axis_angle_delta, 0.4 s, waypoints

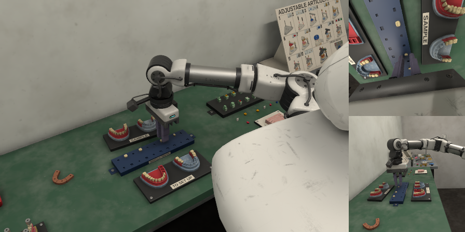R 726 100 36, 0 0 -100, 98 21 0, 16. Base. Camera -19 338 689, 75 -28 -60, -36 -93 -1

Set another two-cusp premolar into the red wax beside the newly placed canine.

position: 0.0 0.0 -0.8; rotation: 0.15 -0.71 0.69 0.2
base: 0.0 -0.1 0.0
